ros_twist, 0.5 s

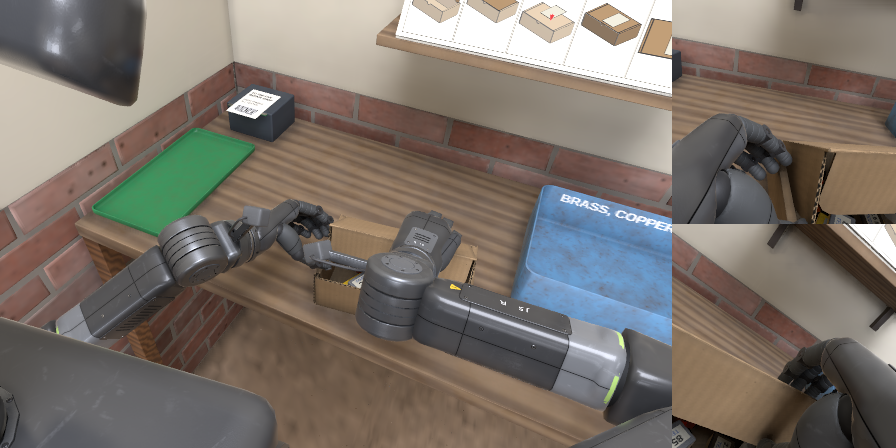R 485 -193 116, 47 -4 -88, 87 -16 47, 52, tips 15 15 124, 21 81 125, 4 83 125, -13 83 121, -28 81 109. L 498 -57 85, 26 -74 -63, -96 -18 -19, 51, tips 16 -12 125, 21 -78 125, 4 -79 125, -13 -79 122, -28 -81 109. Base. Camera -12 -194 614, 72 17 -68, 27 -96 4

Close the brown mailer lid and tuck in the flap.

right_twist: {linear: {x: 0.011, y: 0.002, z: 0.040}, angular: {x: 0.01, y: 0.11, z: 0.02}}
right_gripper: {position: 0.035}
right_thumb: {thumb_x: 0.000, thumb_y: 0.000, thumb_z: 0.000}
right_index: {index_x: 0.000, index_y: -0.002, index_z: 0.000}
right_middle: {middle_x: 0.000, middle_y: -0.005, middle_z: 0.000}
right_ring: {ring_x: 0.000, ring_y: -0.003, ring_z: 0.000}
right_little: {little_x: 0.000, little_y: 0.000, little_z: 0.000}
left_twist: {linear: {x: 0.000, y: -0.001, z: 0.000}, angular: {x: 0.00, y: 0.00, z: 0.00}}
left_gripper: {position: 0.055}
left_thumb: {thumb_x: -0.002, thumb_y: -0.006, thumb_z: 0.001}
left_index: {index_x: 0.000, index_y: 0.000, index_z: 0.000}
left_middle: {middle_x: 0.000, middle_y: 0.000, middle_z: 0.000}
left_ring: {ring_x: 0.000, ring_y: 0.000, ring_z: 0.000}
left_little: {little_x: 0.000, little_y: 0.000, little_z: 0.000}
cmd_vel: {linear: {x: 0.000, y: 0.000}, angular: {z: 0.000}}
